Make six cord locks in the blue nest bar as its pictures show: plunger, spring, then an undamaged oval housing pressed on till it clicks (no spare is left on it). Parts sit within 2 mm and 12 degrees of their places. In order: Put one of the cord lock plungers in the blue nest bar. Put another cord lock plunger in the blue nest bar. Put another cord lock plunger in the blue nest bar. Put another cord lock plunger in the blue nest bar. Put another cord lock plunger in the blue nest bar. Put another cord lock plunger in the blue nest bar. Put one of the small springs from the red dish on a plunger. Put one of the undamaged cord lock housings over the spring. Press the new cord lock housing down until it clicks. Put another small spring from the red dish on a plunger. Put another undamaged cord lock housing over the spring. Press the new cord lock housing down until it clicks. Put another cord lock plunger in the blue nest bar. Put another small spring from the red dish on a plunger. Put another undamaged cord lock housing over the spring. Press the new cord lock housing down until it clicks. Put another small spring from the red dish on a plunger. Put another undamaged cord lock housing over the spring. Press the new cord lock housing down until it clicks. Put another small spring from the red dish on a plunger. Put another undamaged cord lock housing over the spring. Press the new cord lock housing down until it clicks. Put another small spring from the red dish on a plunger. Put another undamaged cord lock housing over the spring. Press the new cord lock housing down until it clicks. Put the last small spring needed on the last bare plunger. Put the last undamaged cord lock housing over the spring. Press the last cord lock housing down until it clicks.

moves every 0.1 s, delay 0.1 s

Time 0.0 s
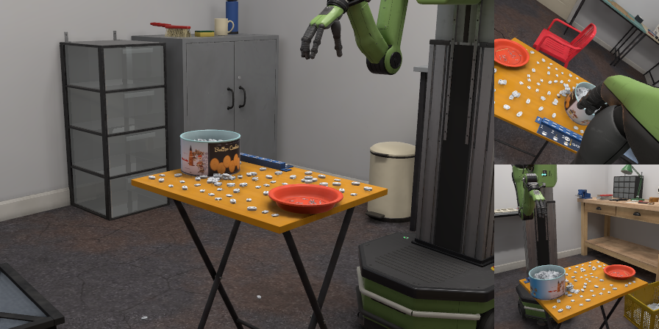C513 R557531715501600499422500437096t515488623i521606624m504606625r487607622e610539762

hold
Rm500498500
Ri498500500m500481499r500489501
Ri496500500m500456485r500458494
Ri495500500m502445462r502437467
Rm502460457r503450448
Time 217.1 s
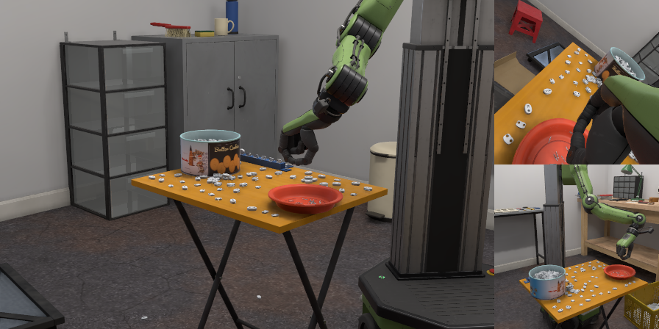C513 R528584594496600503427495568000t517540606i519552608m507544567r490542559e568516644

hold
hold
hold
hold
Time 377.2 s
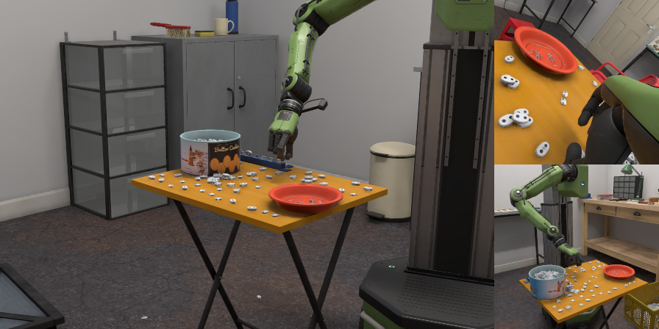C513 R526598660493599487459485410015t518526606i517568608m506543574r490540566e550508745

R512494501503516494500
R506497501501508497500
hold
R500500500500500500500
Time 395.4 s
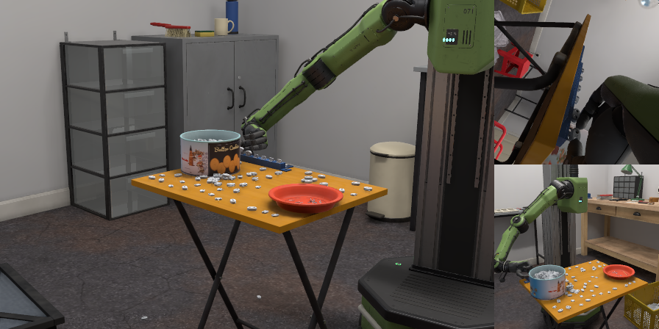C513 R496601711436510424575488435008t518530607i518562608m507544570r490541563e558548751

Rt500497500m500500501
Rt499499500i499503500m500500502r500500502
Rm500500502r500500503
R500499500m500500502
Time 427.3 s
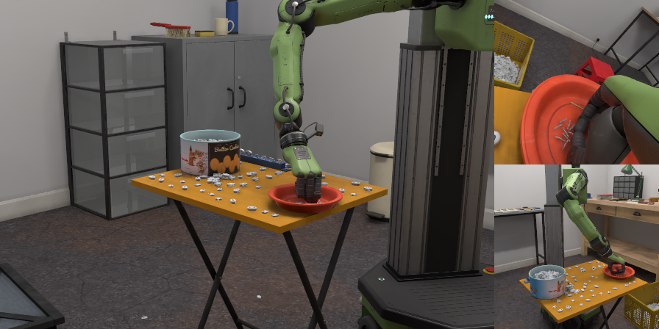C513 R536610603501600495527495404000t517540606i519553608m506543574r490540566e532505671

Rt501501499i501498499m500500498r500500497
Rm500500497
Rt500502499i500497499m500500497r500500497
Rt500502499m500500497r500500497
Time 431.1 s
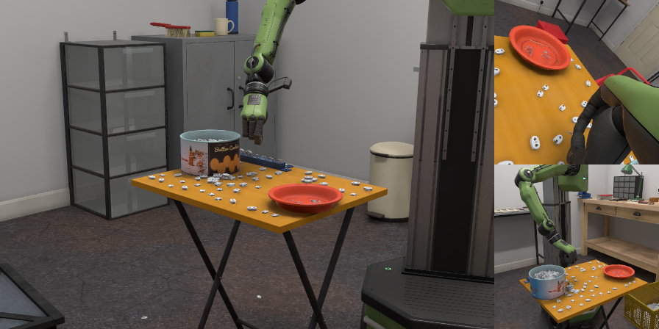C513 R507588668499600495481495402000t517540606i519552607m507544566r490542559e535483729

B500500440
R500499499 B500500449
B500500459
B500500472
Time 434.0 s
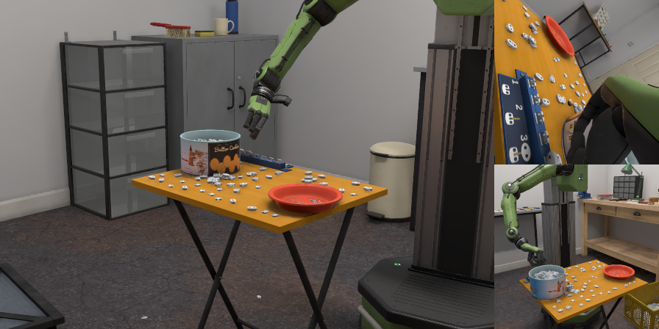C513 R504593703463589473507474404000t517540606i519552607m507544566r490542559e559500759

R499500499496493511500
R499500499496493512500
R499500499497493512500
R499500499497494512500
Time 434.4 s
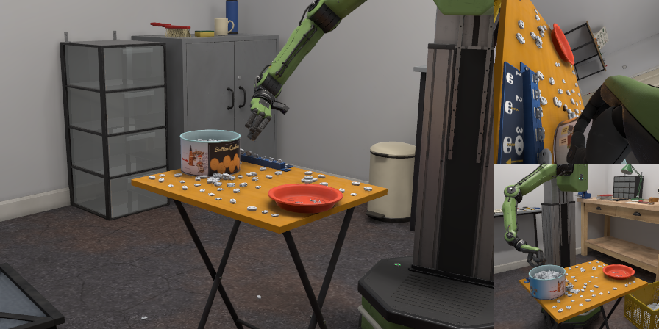C513 R503593703452580464522471407000t517540606i519552607m507544566r490542559e561505758

R500500499496494512500
R501500499496494513500
R501499499496494513500
R501499499496495513500
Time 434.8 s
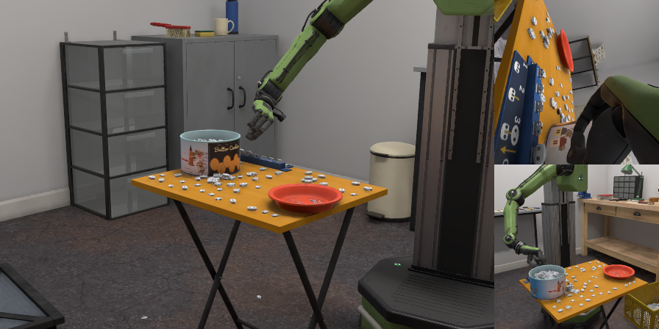C513 R502592702442568455536472411000t517540606i519552607m507544566r490542559e564509756

R501499499497495513500
R502498499497495513500
R502498500496495513500
R503498500496496514500
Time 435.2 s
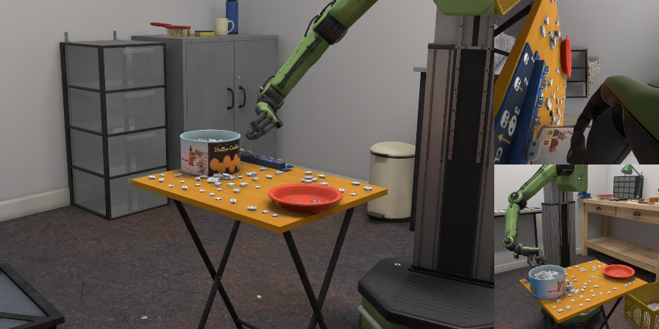C513 R503591701434554448547476415000t517540606i519552607m507544566r490542559e566513754

R503497499496496514500
R503497499496496514500
R504496499496497514500t501503499i500499500
R504496500496497514500
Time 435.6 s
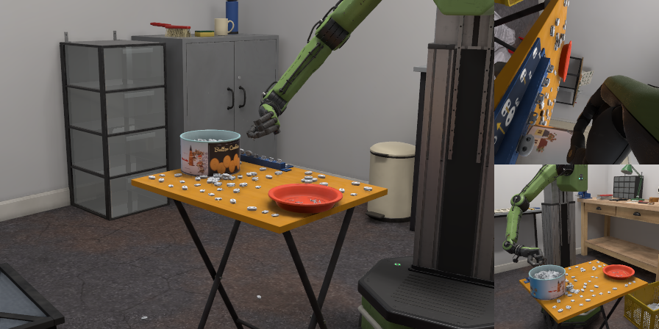C513 R504589701428536441557482420000t517540606i519552607m507544566r490542559e567518751

R504495500496497515500
R504495499497497515500
R504495499497498513500
R504495500497498511500
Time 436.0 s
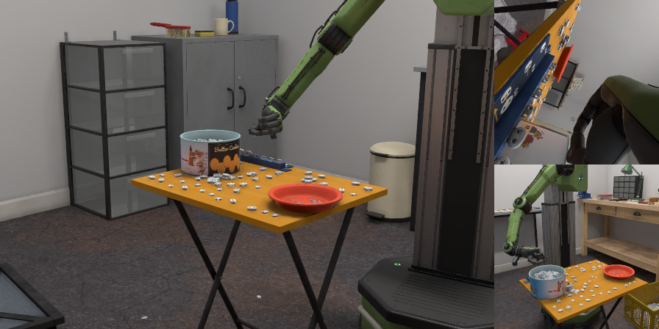C513 R505586700425517436563491423000t518541606i519552608m507544566r490542559e569521748

R503496500498499508500
R502497500498499506500
hold
R500500499500500501500
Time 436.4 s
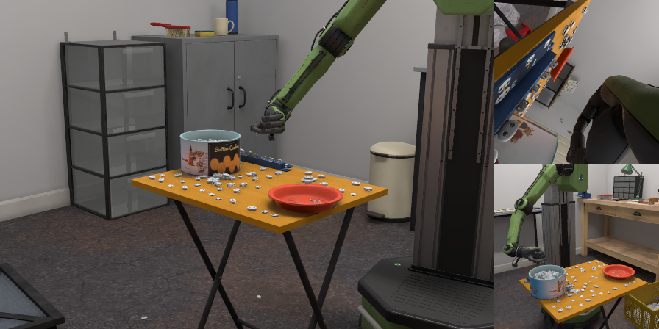C513 R507584700425505435565497424000t518541606i519552608m507544566r490542559e569523747

hold
hold
hold
R500505500e500506500
R500513500e500514500
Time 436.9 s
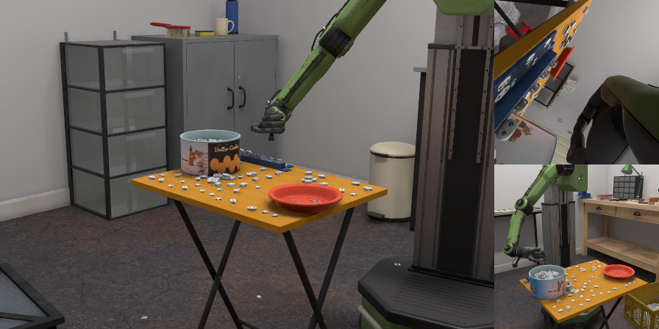C513 R507584700424504435565497424000t518541606i519552608m507544566r490542559e569523747

R500521500e500521499
R500524500e500523499
R500522500e500523500
R500516500e499517500
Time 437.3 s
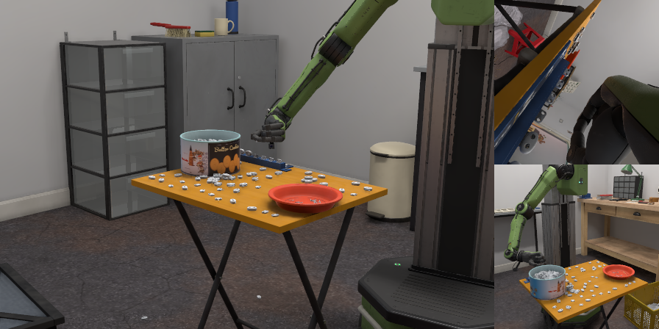C513 R507592700424504435565497424000t518541606i519552608m507544566r490542559e570530747

R500507500e500508500
R500501500
hold
hold
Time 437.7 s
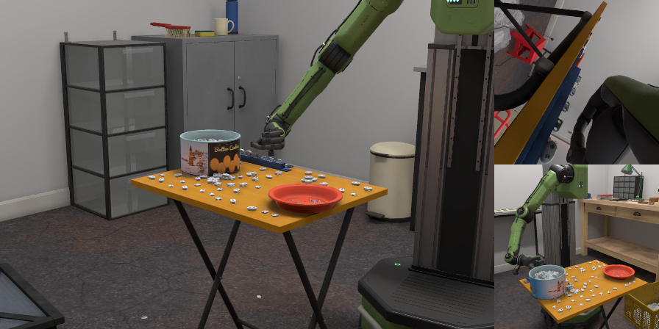C513 R507596700425504435565497424000t518541606i519552608m507544566r490542559e569535747

hold
R500503500500501500500
R500506499501502500500
R500506499501502500500
R500505499
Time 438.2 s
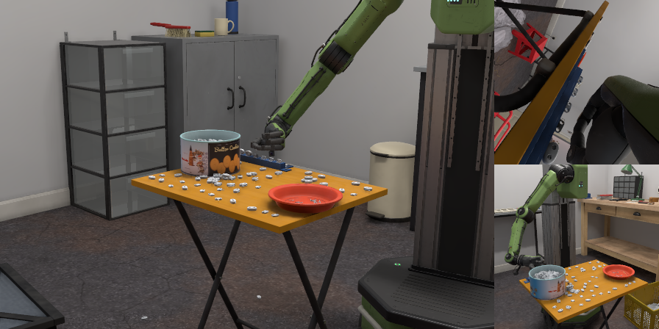C513 R507597700423504436564498423000t518541606i519552608m507544566r490542559e570535746

R500504500500501500500
hold
R501500500500501500500
R501500501
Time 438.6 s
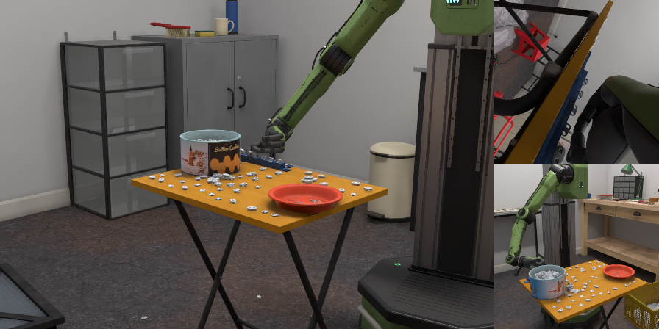C513 R506599700423505437563498422000t518541606i519552608m507544566r490542559e570536745

hold
hold
hold
hold
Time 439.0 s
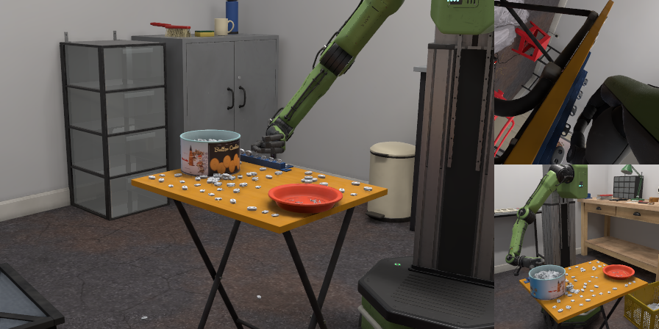C513 R507599700422505438562498422000t518541606i519552608m507544566r490542559e570536745

hold
hold
hold
hold
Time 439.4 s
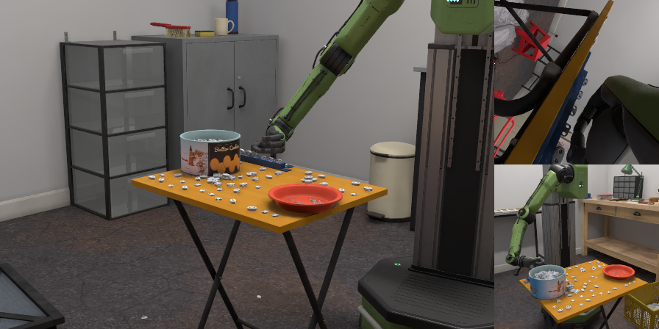C513 R507599700422505438562498422000t518541606i519552608m507544566r490542559e570536745

hold
R499500500501500500500
hold
hold
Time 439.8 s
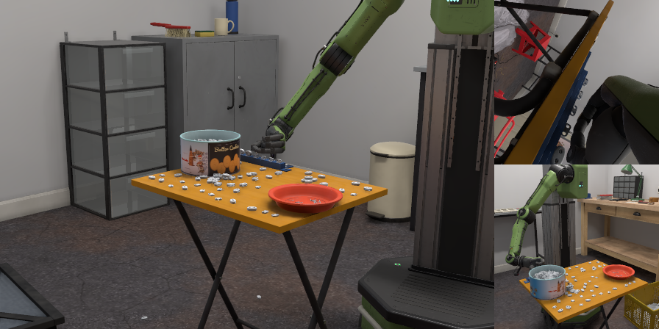C513 R506599700422505438562498422000t518541606i519552608m507544566r490542559e570536745

R500500499
hold
hold
R500500500
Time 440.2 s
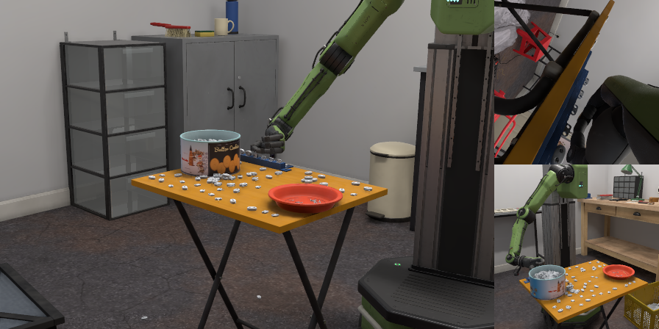C513 R506599700422505438562499422000t518541606i519552608m507544566r490542559e570536745

hold
hold
R501500499499500500500
hold
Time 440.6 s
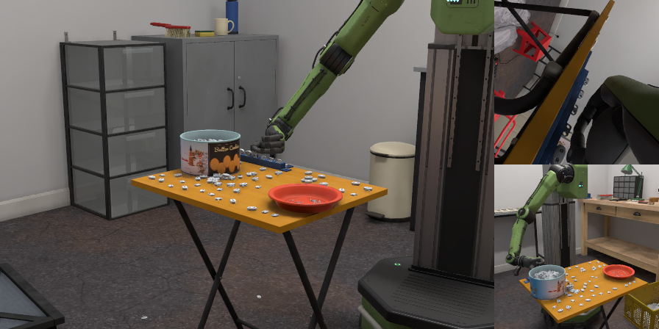C513 R506599700422505438562499422000t518541606i519552608m507544566r490542559e570536745

hold
R500500500
hold
Rt500502498i500498499
Rt500501500i500499500
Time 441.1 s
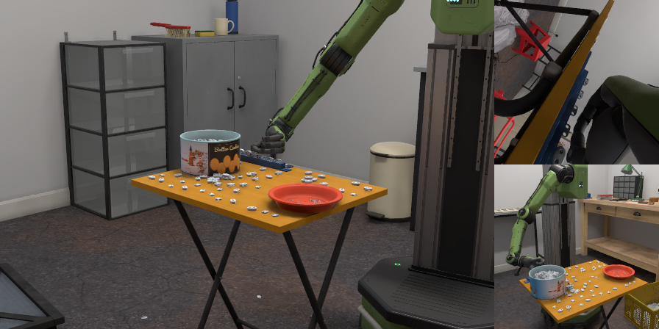C513 R506599700422505438562498422000t518541606i519552608m507544566r490542559e570536745

Rt500499500i500501500
Rt500498500i500503500
Rt500496500i499504500
Rt500494500i499507500m500500502r500499502
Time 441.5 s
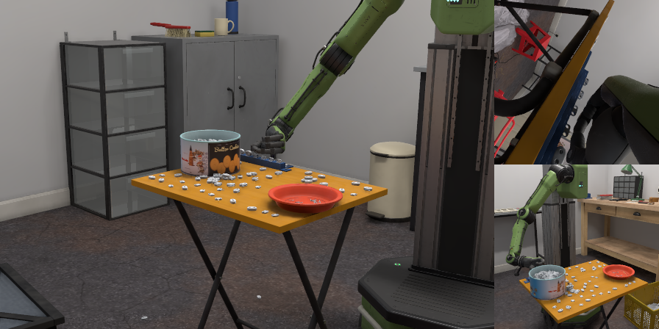C513 R506599700422505438562498422000t518540606i519553608m507544566r490542559e570536745

Rt500495500i499506500m500498504r500499504
Rm500499504r500499505
Rm500499504r500499504
hold
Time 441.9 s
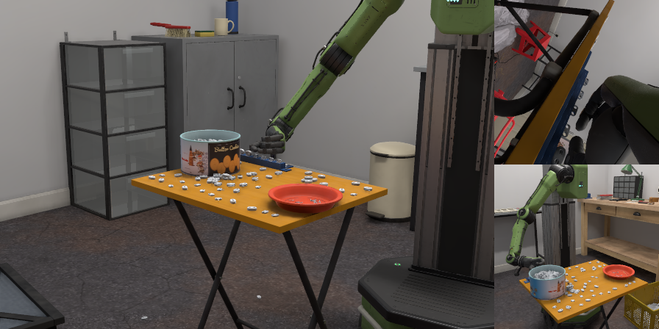C513 R506599700422505438562498422003t517534606i518560608m507543570r490541563e570536745

Rm500500502
Rm500501502r500500501
hold
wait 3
R501498501500499500500
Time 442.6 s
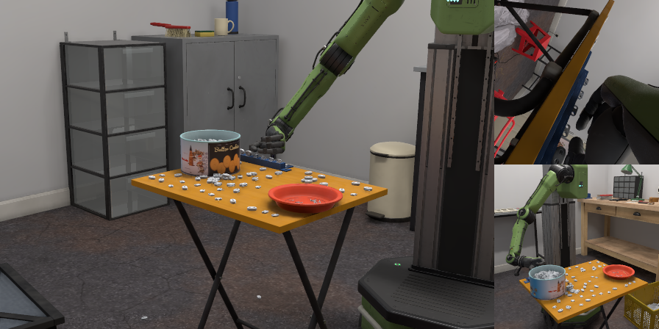C513 R506599700422505438562498422004t517533606i518561608m507543573r490540566e570536745

R502495502500498500500
R501491502500496500500
R501490502500495500500
R501493501
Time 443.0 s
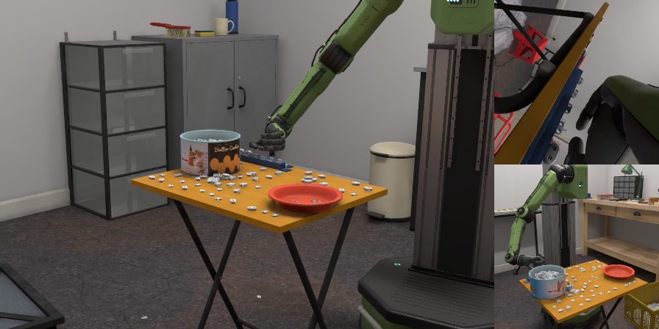C513 R507596701424505435565498424004t517533606i518561608m507543574r490540566e570535747

hold
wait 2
R500498500
R500491500e500492499
R500482500e500483499
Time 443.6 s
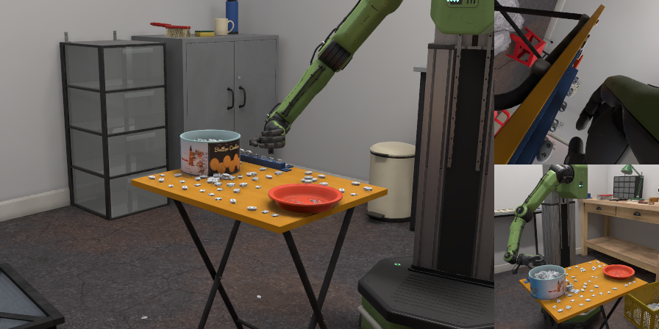C513 R507595701426505433567498426004t517533606i518561608m507543574r490540566e569533748

R501475500e500477500
R502472500e499476501
R501472500e498475501
R501475500e499477500
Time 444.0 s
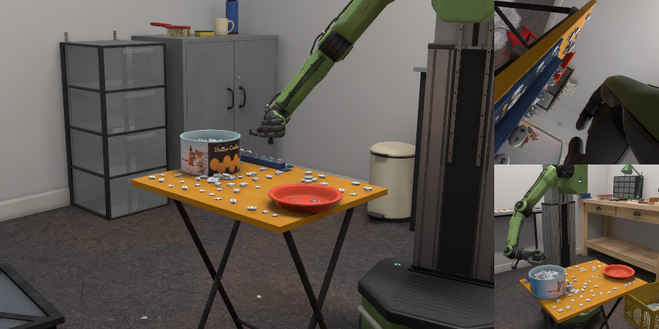C513 R507586701426505433567498426004t517533606i518561608m507543574r490540566e569524748

R501480500e501480498
R501489500e502488498
hold
hold
